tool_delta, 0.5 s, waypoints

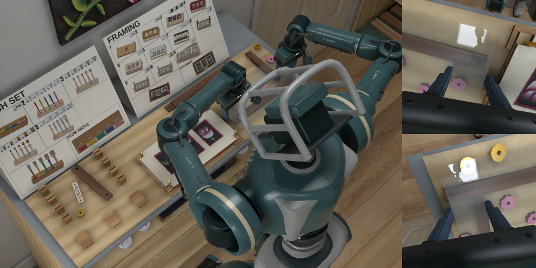R 338 1552 1292, -9 99 -9, -74 -13 -66, 61. L 159 1553 1131, 9 99 8, -74 12 -66, 62. Base. Camera 1588, 3 83 55, 100 -3 0

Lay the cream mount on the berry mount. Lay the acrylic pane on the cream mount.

R500505501500500500499 L500496500500500500499 B500500500
